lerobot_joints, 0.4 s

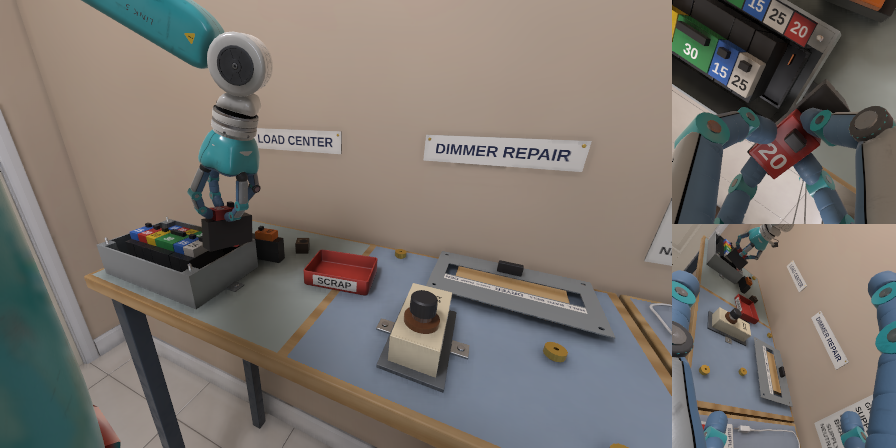R joints 19 54 -3 106 136 -70 25, 402 -236 1166, 3 100 -7, 100 -3 5, 126, tips 0 -73 123, 72 0 123, 0 72 123, -72 0 123. L joints 100 101 -123 122 -97 76 43, 300 519 999, -13 30 -95, 99 10 -10, 33, tips 0 23 122, 15 0 119, 0 -23 122, -18 0 120. Torso joints 520. Base. Head 48 22. Camera 138 69 1152, 62 69 -37, 74 -67 0
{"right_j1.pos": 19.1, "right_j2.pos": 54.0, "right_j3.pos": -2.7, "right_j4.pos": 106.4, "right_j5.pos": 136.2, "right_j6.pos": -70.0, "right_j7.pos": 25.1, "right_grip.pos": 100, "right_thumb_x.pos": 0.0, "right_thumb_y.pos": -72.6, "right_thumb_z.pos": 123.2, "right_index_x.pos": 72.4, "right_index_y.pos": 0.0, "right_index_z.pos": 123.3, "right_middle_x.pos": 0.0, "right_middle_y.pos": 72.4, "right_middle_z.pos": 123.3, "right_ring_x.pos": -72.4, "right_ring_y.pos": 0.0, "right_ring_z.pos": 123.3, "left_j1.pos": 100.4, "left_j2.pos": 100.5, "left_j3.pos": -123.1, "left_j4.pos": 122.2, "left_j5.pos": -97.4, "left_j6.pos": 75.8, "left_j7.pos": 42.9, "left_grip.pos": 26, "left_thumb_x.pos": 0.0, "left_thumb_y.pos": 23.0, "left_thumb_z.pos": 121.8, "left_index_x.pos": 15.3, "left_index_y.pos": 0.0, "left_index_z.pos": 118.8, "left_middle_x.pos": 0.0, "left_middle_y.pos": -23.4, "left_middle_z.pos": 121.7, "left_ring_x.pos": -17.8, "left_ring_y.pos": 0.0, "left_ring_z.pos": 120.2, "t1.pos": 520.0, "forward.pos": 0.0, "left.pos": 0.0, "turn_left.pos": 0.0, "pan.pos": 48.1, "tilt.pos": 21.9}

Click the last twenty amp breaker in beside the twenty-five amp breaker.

{"right_j1.pos": 19.1, "right_j2.pos": 54.0, "right_j3.pos": -2.7, "right_j4.pos": 106.4, "right_j5.pos": 136.2, "right_j6.pos": -70.0, "right_j7.pos": 25.1, "right_grip.pos": 100, "right_thumb_x.pos": 0.0, "right_thumb_y.pos": -72.5, "right_thumb_z.pos": 123.2, "right_index_x.pos": 72.3, "right_index_y.pos": 0.0, "right_index_z.pos": 123.3, "right_middle_x.pos": 0.0, "right_middle_y.pos": 72.3, "right_middle_z.pos": 123.3, "right_ring_x.pos": -72.3, "right_ring_y.pos": 0.0, "right_ring_z.pos": 123.3, "left_j1.pos": 98.5, "left_j2.pos": 104.8, "left_j3.pos": -123.3, "left_j4.pos": 122.1, "left_j5.pos": -102.0, "left_j6.pos": 78.0, "left_j7.pos": 57.0, "left_grip.pos": 14, "left_thumb_x.pos": 0.0, "left_thumb_y.pos": -5.7, "left_thumb_z.pos": 102.7, "left_index_x.pos": -12.7, "left_index_y.pos": 0.0, "left_index_z.pos": 99.8, "left_middle_x.pos": -1.0, "left_middle_y.pos": 15.6, "left_middle_z.pos": 91.7, "left_ring_x.pos": 15.0, "left_ring_y.pos": 0.0, "left_ring_z.pos": 94.6, "t1.pos": 520.1, "forward.pos": 0.0, "left.pos": 0.0, "turn_left.pos": 0.0, "pan.pos": 48.1, "tilt.pos": 21.9}
